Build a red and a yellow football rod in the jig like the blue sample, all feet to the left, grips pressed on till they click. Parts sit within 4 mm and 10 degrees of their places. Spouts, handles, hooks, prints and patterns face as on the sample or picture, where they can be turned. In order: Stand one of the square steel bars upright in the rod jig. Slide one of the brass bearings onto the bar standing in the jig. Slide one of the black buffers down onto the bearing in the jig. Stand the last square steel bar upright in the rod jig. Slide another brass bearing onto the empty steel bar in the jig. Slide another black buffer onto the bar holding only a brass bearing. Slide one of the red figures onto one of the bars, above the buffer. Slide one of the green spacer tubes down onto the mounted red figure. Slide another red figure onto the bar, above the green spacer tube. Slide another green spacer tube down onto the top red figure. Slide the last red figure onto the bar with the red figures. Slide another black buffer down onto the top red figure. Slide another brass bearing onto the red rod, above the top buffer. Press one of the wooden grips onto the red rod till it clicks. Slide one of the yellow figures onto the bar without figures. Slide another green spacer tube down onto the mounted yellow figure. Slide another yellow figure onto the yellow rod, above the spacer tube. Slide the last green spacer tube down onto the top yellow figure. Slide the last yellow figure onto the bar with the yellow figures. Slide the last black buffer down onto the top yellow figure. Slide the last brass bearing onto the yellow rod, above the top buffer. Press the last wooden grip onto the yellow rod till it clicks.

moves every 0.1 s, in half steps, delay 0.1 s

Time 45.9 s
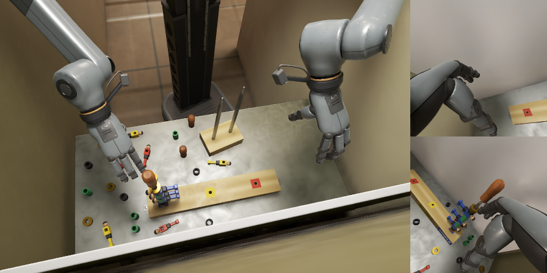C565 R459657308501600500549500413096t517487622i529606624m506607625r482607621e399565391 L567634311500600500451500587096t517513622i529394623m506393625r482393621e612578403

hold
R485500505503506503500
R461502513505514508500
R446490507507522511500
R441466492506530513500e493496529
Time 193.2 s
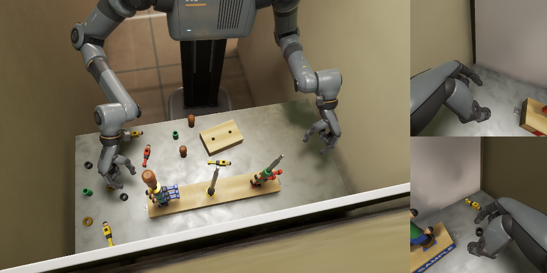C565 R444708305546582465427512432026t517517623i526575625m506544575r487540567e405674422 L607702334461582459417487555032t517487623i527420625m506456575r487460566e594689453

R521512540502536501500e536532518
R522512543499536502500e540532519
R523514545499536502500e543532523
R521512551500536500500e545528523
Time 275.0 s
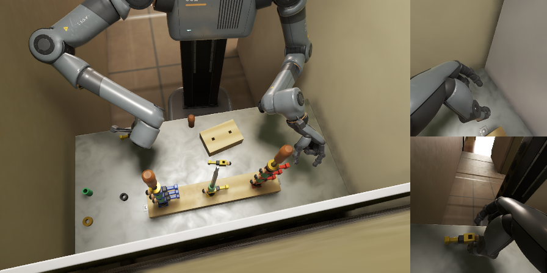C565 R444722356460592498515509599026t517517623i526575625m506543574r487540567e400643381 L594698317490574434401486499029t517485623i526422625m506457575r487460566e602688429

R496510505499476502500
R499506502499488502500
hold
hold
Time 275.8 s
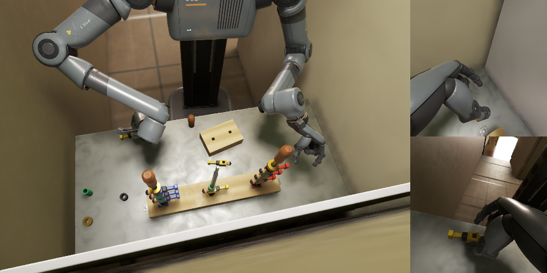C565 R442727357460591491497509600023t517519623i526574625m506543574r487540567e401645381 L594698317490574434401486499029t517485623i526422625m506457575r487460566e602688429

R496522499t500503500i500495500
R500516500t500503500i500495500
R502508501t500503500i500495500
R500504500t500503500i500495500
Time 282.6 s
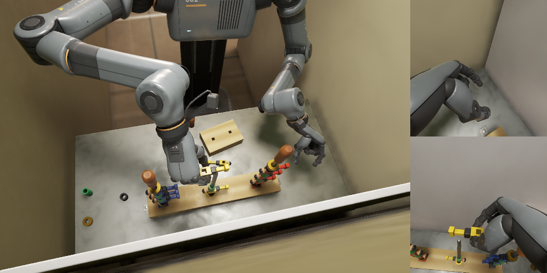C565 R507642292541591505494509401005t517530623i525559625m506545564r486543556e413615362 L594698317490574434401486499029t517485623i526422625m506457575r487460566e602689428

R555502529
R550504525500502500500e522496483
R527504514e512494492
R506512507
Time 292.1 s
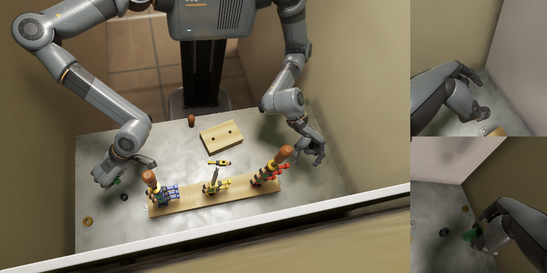C565 R439700302485599509429496430008t515527623i525559625m506545564r487542557e400626376 L594698317490574434401486498029t517485623i526422625m506457575r487460566e602688429

R580440520498478495500
R578438521498476495500
R576434520498476495500
R575432516498474493500
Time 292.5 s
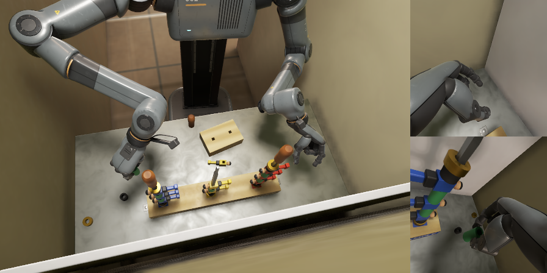C565 R456686307487599504442496419008t515527623i525559625m506545564r487542557e401623374 L594698317490574434401486498029t517485623i526422625m506457575r487460566e602688429

R574432509500474494500e512476485 Le502500501
R571430504500474496500
R572428495499474497500
R571428486501474498500t505516496r500501499
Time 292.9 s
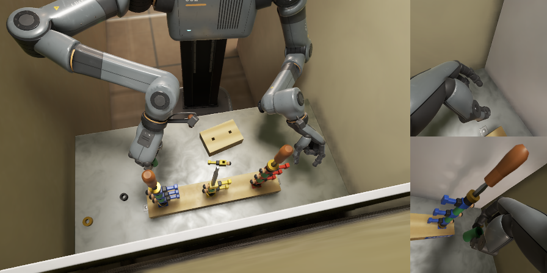C565 R472671309490600501459497409008t515527623i525559625m506545564r487542557e403619371 L594698317490574434401486499029t517485623i526422625m506457575r487460566e602688429

R570428479502474501500
R572428474501476503500
R572428469500476504500e551476457
R570430467499476504500e554474460
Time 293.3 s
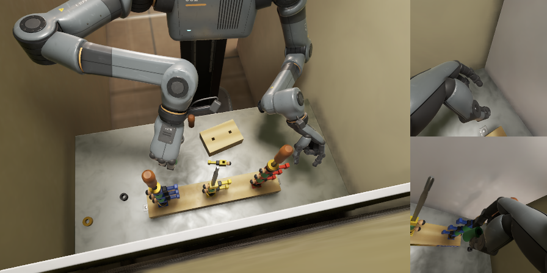C565 R487656304489599500477498403009t517527623i525559625m506545564r486543556e412616363 L594698317490574434401486498029t517485623i526422625m506457575r487460566e602688428

R571434465498476506500e557476462
R570438467498478506500e563474464
R564450473498482506500
R553464479499486504500
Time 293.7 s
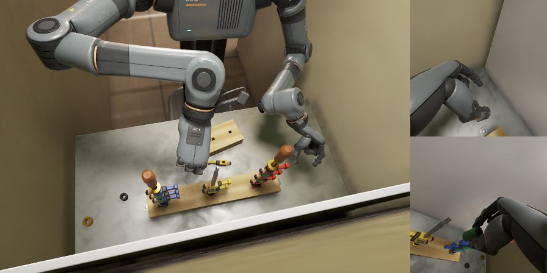C565 R502642297485599497494496400009t517527623i525559625m506545564r486543556e424610355 L594698317490574434401486498029t517485623i526422625m506457575r487460566e602688429

R530482490499492502500
hold
hold
hold
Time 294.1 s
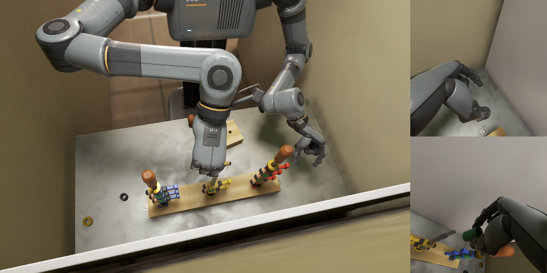C565 R508639295483599496499496400009t517527623i525559625m506545564r486543556e431608352 L594698317490574434401486498029t517485623i526422625m506457575r487460566e602688428

hold
hold
hold
R500500500
hold
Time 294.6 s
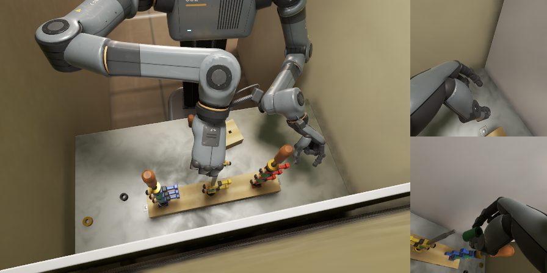C565 R508639295483599496499496400009t517527623i525559625m506545564r486543556e431608352 L594698317490574434401486499029t517485623i526422625m506457575r487460566e602688428

hold
R526502504
R547502505
R543504506
R523506502
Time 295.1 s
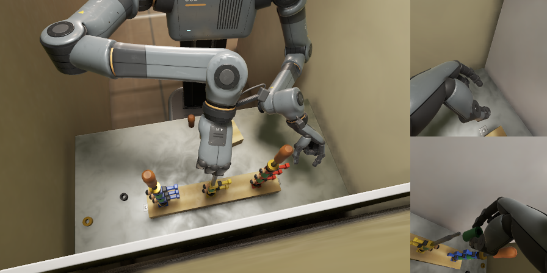C565 R513639296484599496498496400009t517527623i525559625m506545564r486543556e435609350 L593698317490574434401486499029t517485623i526422625m506457575r487460566e602688428

R506512500
R497518501
R497528501
R500536500501500498500
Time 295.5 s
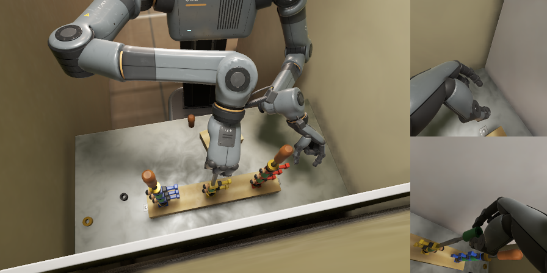C565 R516642296483599496498496400009t517527623i525559625m506545564r486543556e437610349 L594698317490574434401486499029t517485623i526422625m506457575r487460566e602688428

R498538499503500486500
R494534500504500474500
R492520499506500468500e455522517
R492510499506498468500e456514520
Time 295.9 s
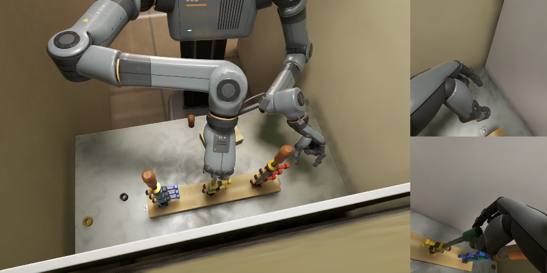C565 R516649296493600498498498400009t517527623i525559625m506545564r486543556e432615350 L594698317490574434401486499029t517485623i526422625m506457575r487460566e602688429

R494508498506500468500
R496520500506500468500
R494536500506500468500
R494546500506500468500
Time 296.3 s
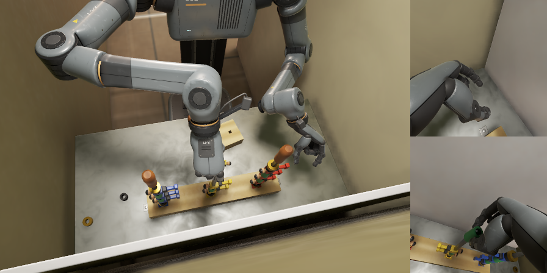C565 R515652296517599503499503400009t517527623i525559625m506545564r486543556e423619354 L594698317490574434401486499029t517485623i526422625m506457575r487460566e602688429

R494538498506500466500
R494522498506500466500
R494512500506500468500t502517496i499486495
R496514500504500472500
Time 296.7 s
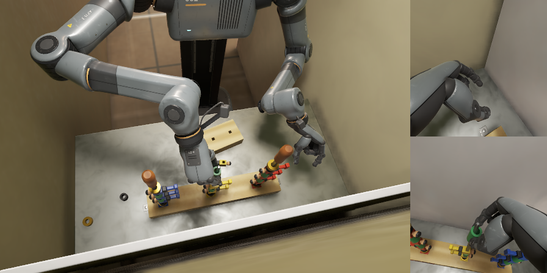C565 R515659296540591507500508400008t517527623i525559625m506545564r486543556e415627360 L594698317490574434401486499029t517485623i526422625m506457575r487460566e602688429

R500546500502500490500
R503584499498500510500
R504602500498500512500e511536498
R502600501e507540505
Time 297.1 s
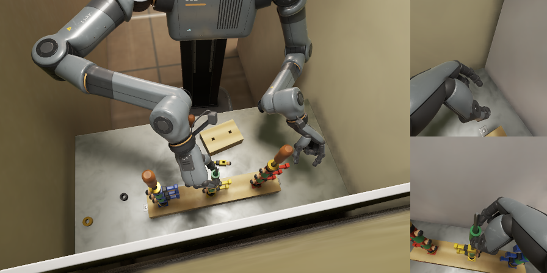C565 R514669296547588509501509400008t515528623i525560625m506545564r486543556e413633363 L593698318490574434401486499029t517485623i526422625m506457575r487460566e602688429

R499574502e504532506
R499542502500500500500t504514496i498484494
R500516500
hold
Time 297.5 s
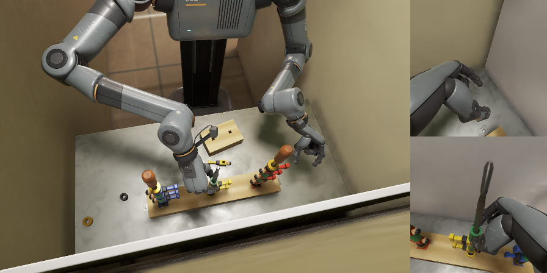C565 R515685296545589508501509400008t515528623i525560625m506545564r486543556e414639364 L594698317490574434401486499029t517485623i526422625m506457575r487460566e602688429

hold
hold
Rt503511497i499488496
R500502500t501504499i500496499
Rt500499500i500501500
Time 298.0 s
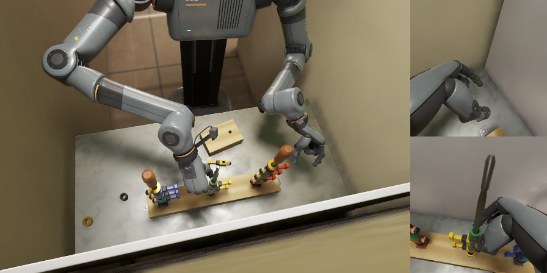C565 R514685295545589508501509400008t516528623i525560625m506545564r486543556e414640364 L594698317490574434401486499029t517485623i526422625m506457575r487460566e602688429

Rt500499500i500501500
R500498500t500498500i500502500
R496496499t500498500i500502500
R488488498t501495500i501507499m500500502r500499502
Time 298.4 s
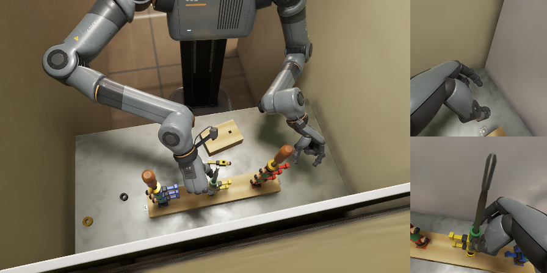C565 R515685295545589508501509400012t515525623i525562626m506545564r486543556e414640364 L594698317490574434401486499029t517485623i526422625m506457575r487460566e602688429

R480482497500498500500t501490500i501513499m500499506r500499505
R474478496501488503500i501512500m500500506r500499505
R472478500500476504500t501495500m500500506r500499505
R472474506500468504500t500499500m500500506r500499505
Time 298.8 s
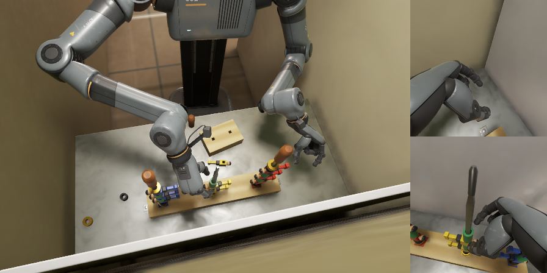C565 R510682295543589511507509401026t516517623i526574625m506544569r487542561e412637365 L594698317490574434401486499029t517485623i526422625m506457575r487460566e602688429

R475474514502464507500t500501500r500499505
R478472524501462509500
R483472534498462510500
R486472542496464509500m500500501
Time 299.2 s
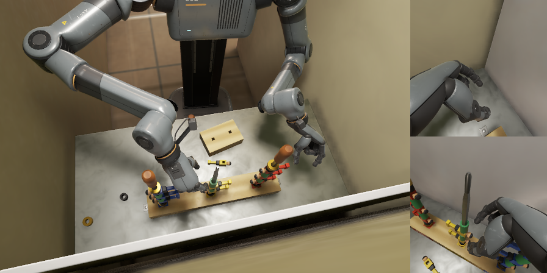C565 R505676299534592522532510406026t517517623i526575625m506544574r487541566e408629367 L594698317490574434401486499029t517485623i526422625m506457575r487460566e602688429

R491472546496464511500
R494476549496464511500
R498476551496464509500
R499478547497462507500
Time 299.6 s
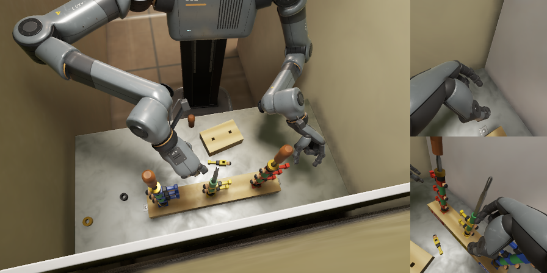C565 R502671310520595525555510417026t517517623i526575625m506544575r487541566e405624370 L594698317490574434401486499029t517485623i526422625m506457575r487460566e602688429

R499480542497462507500
R500482534497462507500
R500484528498462506500
R500486522500462504500e507490492 Le501500498
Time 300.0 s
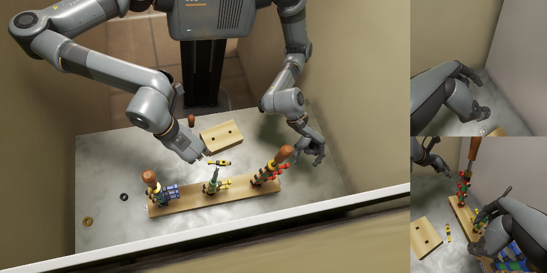C565 R501667318508596526576512436026t517517623i526575625m506544575r487541566e404621371 L594698317490574434401486499029t517485623i526422625m506457575r487460566e602688429

R501488515501464503500
R501488509501464503500
R500490506501462503500
R501492503501462503500
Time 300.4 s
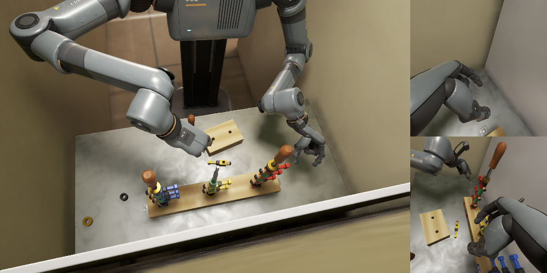C565 R501664321498596527590513459026t517517623i526575625m506544575r487541566e406620368 L594698317490574434401486499029t517485623i526422625m506457575r487460566e603688428

R503494499502462501500
R505496498504462501500
R506498496503464503500
R508500497501464503500
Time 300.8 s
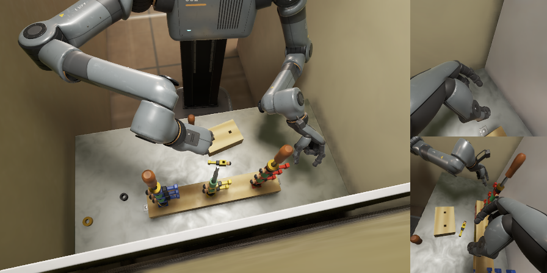C565 R501663321489596527598515486026t517517623i526575625m506544575r487541566e411622363 L594698317490574434401486499029t517485623i526422625m506457575r487460566e603688428

R511500498501462503500
R514502497501462503500
R517504496500464504500
R520506497499464504500e545498472
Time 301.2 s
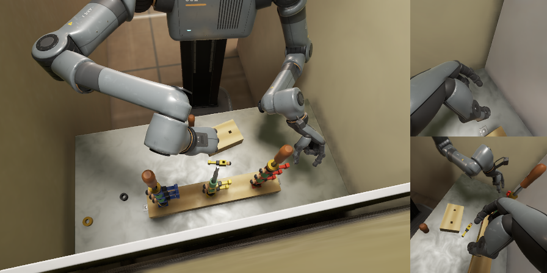C565 R504664320480595523598517514026t517517623i526575625m506544575r487541566e419624357 L594698317490574434401486498029t517485623i526422625m506457575r487460566e603688428

R523510500499462502500
R528512504499462502500
R534516506499462502500
R538520508497464501500
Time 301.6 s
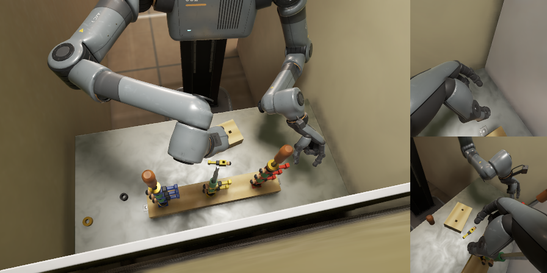C565 R509666320473595516590519541026t517517623i526575625m506544575r487541566e429624352 L594698317490574434401486498029t517485623i526422625m506457575r487460566e603688428

R539526510496464500500
R543534512496462500500
R544542514496462499500
R544554514494462498500
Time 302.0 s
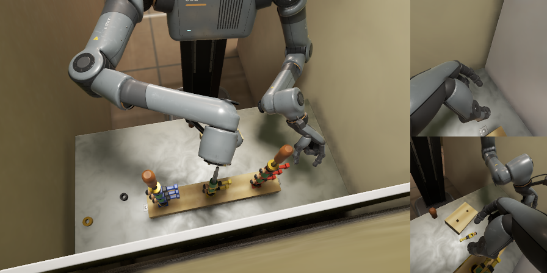C565 R518672322470595505575520563026t517517623i526575625m506544575r487541566e440627348 L594698317490574434401486498029t517485623i526422625m506457575r487460566e603688428

R541566516494464498500e545522494
R537580516494464498500e544528497
R533592515495464496500e542536501
R525602512497468497500e538542506
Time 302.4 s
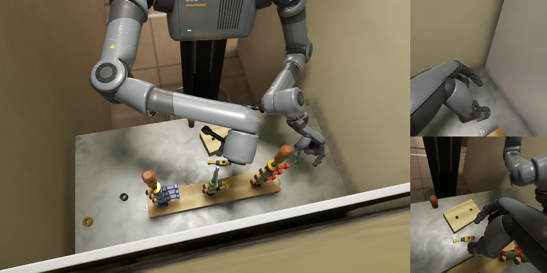C565 R526688325471596494555522581026t517517623i526575625m506544575r487541566e450633346 L594698317490574434401486498029t517485623i526422625m506457575r487460566e603688428

R517606511497472497500e533544508
R512606509497474497500e527546513
R506604507497478497500e527542513
R502590505497482497500
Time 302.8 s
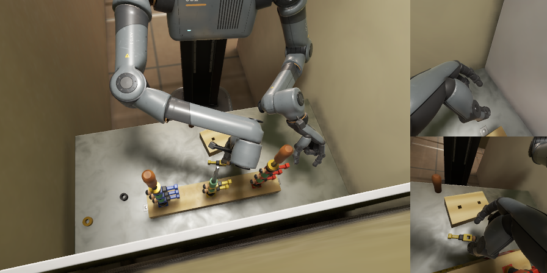C565 R530711327476596487538522590026t517517623i526575625m506544575r487541566e458642348 L594698317490574434401486498029t517485623i526422625m506457575r487460566e603688429

R499568502496486499500
R497536501
R499512502
hold
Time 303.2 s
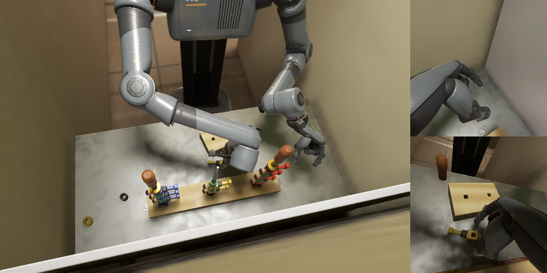C565 R530723327477596483530523592026t517517623i526575625m506544575r487541566e462648350 L594698317490574434401486499029t517485623i526422625m506457575r487460566e603688429

hold
R498514499t500503500i500496499
R498528499t500505500i499494499
R497534501i499495500
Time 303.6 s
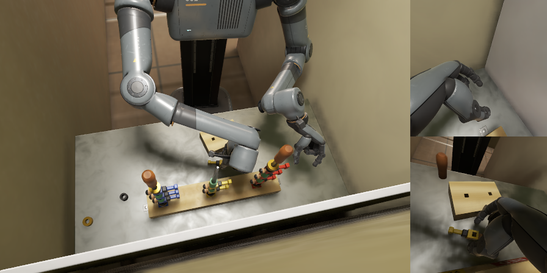C565 R530725327477596483531523592024t517518623i526573625m506544575r487541566e463649351 L594698317490574434401486499029t517485623i526422625m506457575r487460566e603688429

R497528501t500504500i500496500
R499522502t500504500i500497500
R500516500i499495500
R500510500t500504500
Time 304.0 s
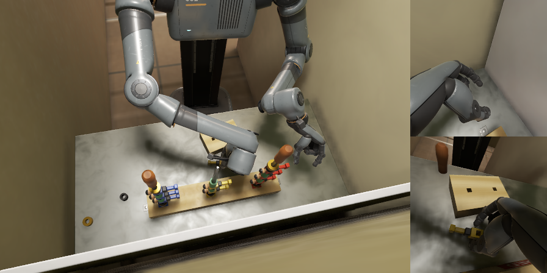C565 R530731327477596483531523592016t517523623i525568625m506544575r487541566e464652352 L594698317490574434401486499029t517485623i526422625m506457575r487460566e603688429

Rt500504500i500496500
Rt500504500i499495500
R500500500t500504500
Rt500504500i500495500
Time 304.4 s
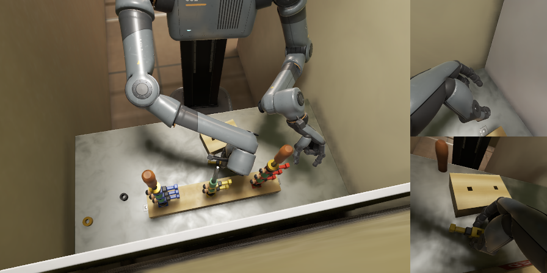C565 R530732327477596483531523592009t517528623i525563625m506544575r487541566e465652352 L594698317490574434401486499029t517485623i526422625m506457575r487460566e603688429

Rt500499500i500499500
Rt501505499i500494498m500500499
Rt501511497i499489496m500500497r500500497
R500498500503500499500t502516495i499486494
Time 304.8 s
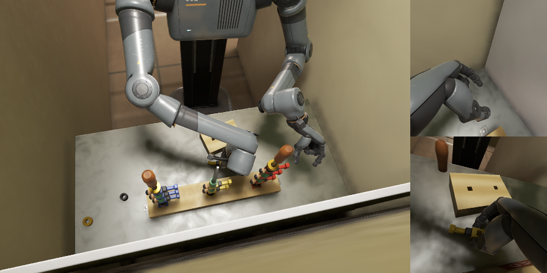C565 R530732327477596483531523592007t517528624i525560625m506544575r487541566e465652352 L594698317490574434401486499029t517485623i526422625m506457575r487460566e603688429

R500494500m500500497r500500497
R500490500t503515496i499485495m500500497r500500497
R500476500m500500497r500500497
R500462500500502500500m500500497
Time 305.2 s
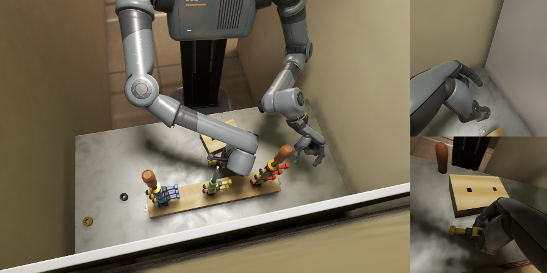C565 R530730327478596485531522593005t516531623i525560625m506544570r487541562e464652352 L594698317490574434401486499029t517485623i526422625m506457575r487460566e603688429

R502446501500510500500t503513496i499485494m500500497r500500497
R501432503501518503500e475470486
R503418503501526503500m500500497r500501497e472464485
R506408502502534501500e468464488
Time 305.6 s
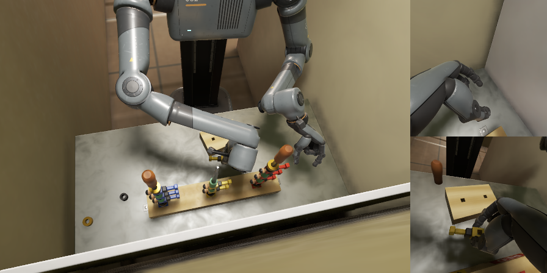C565 R530718328476596487539522589005t515530623i525560625m506544567r487541559e460648350 L594698317490574434401486499029t517485623i526422625m506457575r487460566e603688429

R504408501504536500500t504514496m500500497e467466492
R502412501504536501500m500501498r500501499
R502418501504536501500
R502420501504538500500
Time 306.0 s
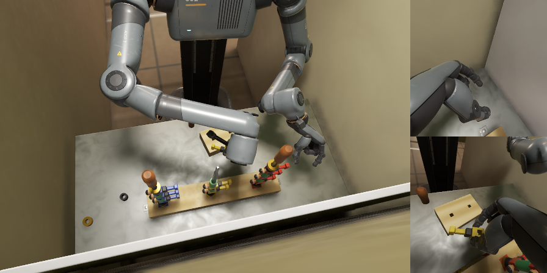C565 R531698328473596495561521576005t516530623i525560625m506545564r487542557e453640348 L594698317490574434401486499029t517485623i526422625m506457575r487460566e603688429

R499424497503538499500
R499426497503536499500
R499430497503536499500e473466498
R497432497503536499500e472468500
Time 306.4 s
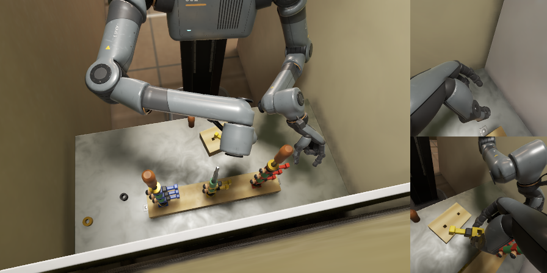C565 R530682328474596505580519557005t516530623i525560625m506545564r486542557e447635347 L594698317490574434401486499029t517485623i526422625m506457575r487460566e603688429

R496436494503536499500e473476503
R496438494503538499500e475478503
R494442493503538499500e473474505
R492446493503536499500
